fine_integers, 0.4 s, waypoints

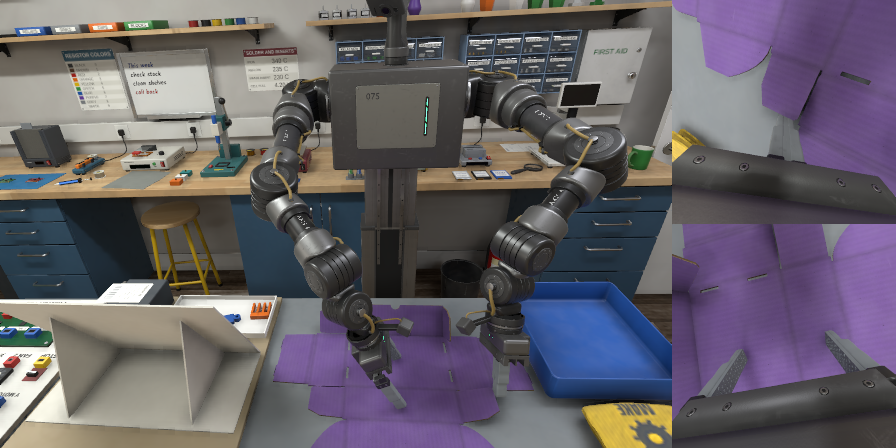R 613 -20 18, 0 47 -88, 100 0 0, 109. L 643 176 26, 39 -4 -92, -92 -10 -38, 0. Base. Camera 1164 -74 673, -88 -9 -47, -7 100 -5
61337,-1974,1789,-19450,-19540,-4837,10939,64323,17594,2642,-21199,19305,-4714,0,0,0,0

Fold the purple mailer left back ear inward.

61257,-1776,775,-19470,-19568,-4874,11000,64307,14037,6138,-21190,19895,-5315,0,-1,0,-8
